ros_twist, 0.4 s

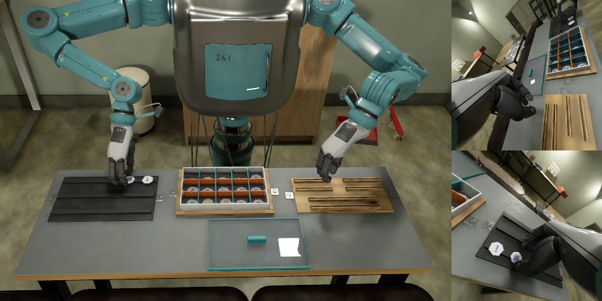R 441 -309 32, 4 -1 -100, 97 -26 4, 32, tips 16 23 125, 23 70 125, 6 70 125. L 528 202 118, 0 0 -100, -64 77 0, 12, tips 13 -33 124, 21 -61 125, 4 -61 125. Base. Camera 1209 -75 784, -75 3 -66, 3 100 1

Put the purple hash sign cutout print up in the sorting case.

right_twist: {linear: {x: -0.004, y: 0.002, z: 0.000}, angular: {x: 0.00, y: 0.02, z: 0.00}}
right_gripper: {position: 0.032}
right_thumb: {thumb_x: 0.000, thumb_y: 0.000, thumb_z: 0.000}
right_index: {index_x: 0.000, index_y: 0.000, index_z: 0.000}
right_middle: {middle_x: 0.000, middle_y: 0.000, middle_z: 0.000}
left_twist: {linear: {x: 0.000, y: 0.000, z: 0.000}, angular: {x: 0.00, y: 0.00, z: 0.00}}
left_gripper: {position: 0.013}
left_thumb: {thumb_x: 0.000, thumb_y: 0.000, thumb_z: 0.000}
left_index: {index_x: 0.000, index_y: 0.000, index_z: 0.000}
left_middle: {middle_x: 0.000, middle_y: 0.000, middle_z: 0.000}
cmd_vel: {linear: {x: 0.000, y: 0.000}, angular: {z: 0.000}}
